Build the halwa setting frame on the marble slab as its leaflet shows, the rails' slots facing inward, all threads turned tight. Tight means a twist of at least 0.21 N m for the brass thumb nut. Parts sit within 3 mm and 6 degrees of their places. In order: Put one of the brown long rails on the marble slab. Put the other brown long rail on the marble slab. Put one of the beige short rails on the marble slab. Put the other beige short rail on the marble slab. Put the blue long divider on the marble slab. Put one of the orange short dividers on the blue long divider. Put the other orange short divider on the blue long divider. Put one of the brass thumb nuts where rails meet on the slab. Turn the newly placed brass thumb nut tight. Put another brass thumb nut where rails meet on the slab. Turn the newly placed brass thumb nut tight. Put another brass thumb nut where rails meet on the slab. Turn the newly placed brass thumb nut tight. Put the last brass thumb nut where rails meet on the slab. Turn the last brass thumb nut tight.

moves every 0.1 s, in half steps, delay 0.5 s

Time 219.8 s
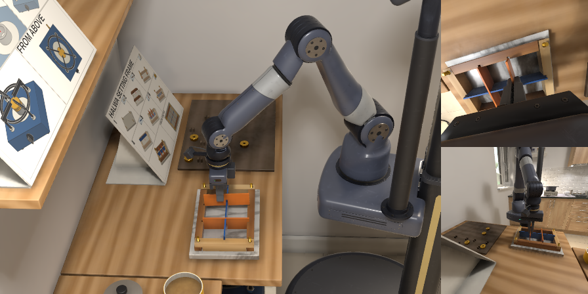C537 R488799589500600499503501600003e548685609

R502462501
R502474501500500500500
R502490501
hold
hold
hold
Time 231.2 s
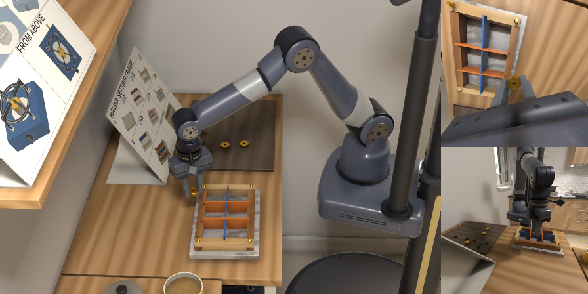C537 R470788580500600500420500440028e540691604

R507508457500422500500
R507518464500452500500
R505524470
R505516482
hold
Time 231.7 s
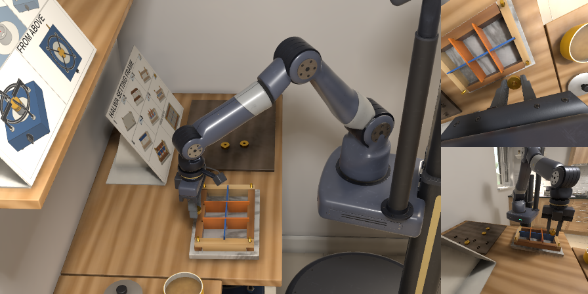C537 R472788562501600499497499400028e540695596

hold
hold
hold
hold
R501498503
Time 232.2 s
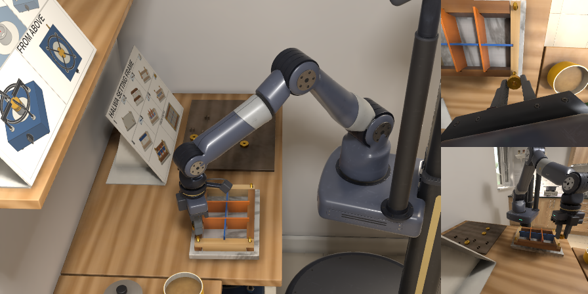C537 R473793554501600500526500403028e539698592

hold
R501498503
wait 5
R499510502
R499520502
R501526503
R502524501
R502520501
R502514501
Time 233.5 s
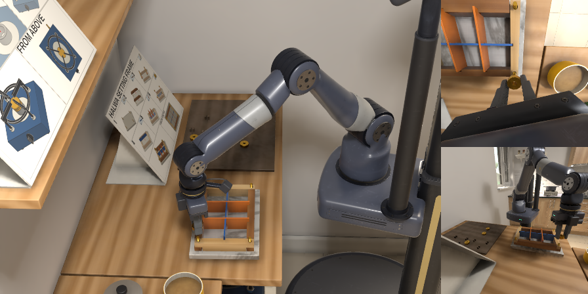C537 R473793554501600500525499403028e538698592

R503512502
R503512502
R502512501
R502512501
hold
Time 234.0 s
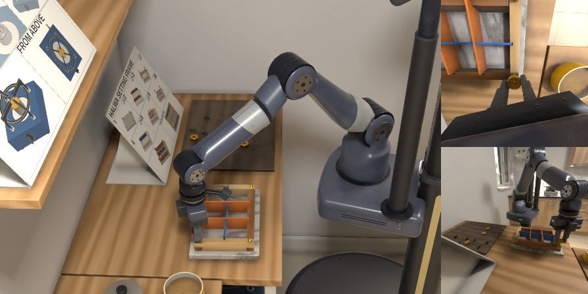C537 R472799554501600500525499403028e536701591

hold
R503502502500548500500
R503500502500598500500
R505500503500618500500
R505500503500618500500
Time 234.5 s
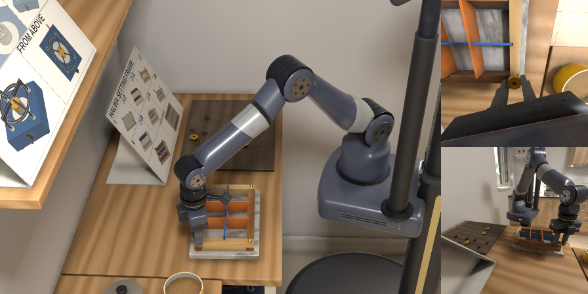C537 R472803554501600500525499403028e535702590

R505500503500618500500
R505500503500618500500
R505500503500618500500
R506500502500620500500
R506500502500618500500
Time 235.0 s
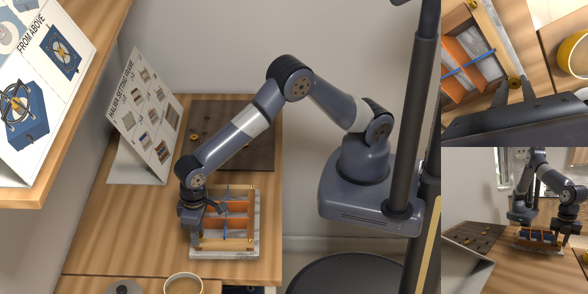C537 R473803554500600499458500409028e536701591

R506500502500620500500
R506500502500620500500
R506500502500618500500
R504500501500620500500
R504500501500618500500
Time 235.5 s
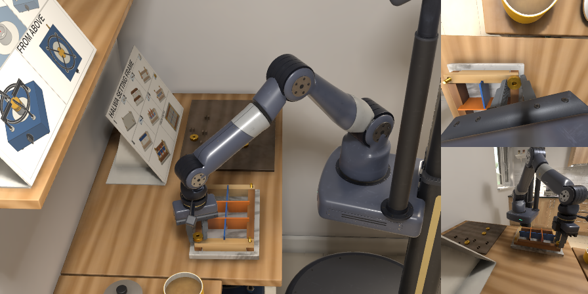C537 R473803554500600500400500498028e536701591

R504500501500620500500
R504500501500618500500
R504500501500618500500
R504500501500618500500
R503500499500620500500
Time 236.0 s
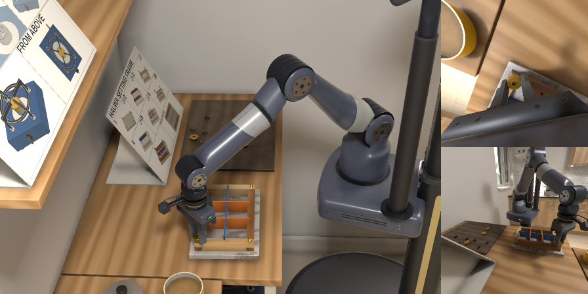C537 R473803554500600500455500589028e536701591

R503500499498618499500
R503500499498618499500
R502500501500618500500
R502500501500618500500
R502500501500618500500
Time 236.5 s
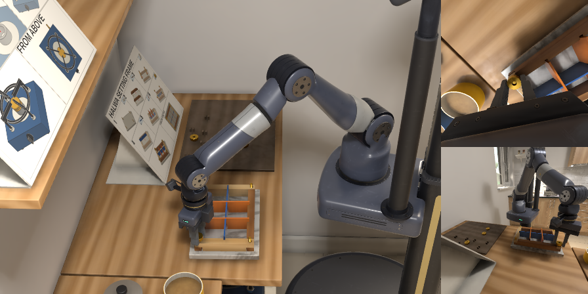C537 R473803554500600500560500580028e536701590

R503500502500620500500
R503502502500610500511
R503502502500570500500
R502498501
R502496501500504500500
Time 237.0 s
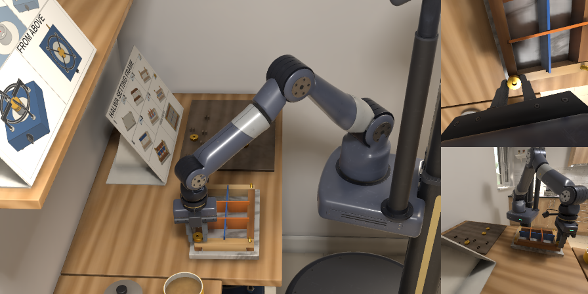C537 R473803554501600500598499481028e536702590

hold
hold
R502500501500448500500
R502502504500400500500
R502500504500384500500
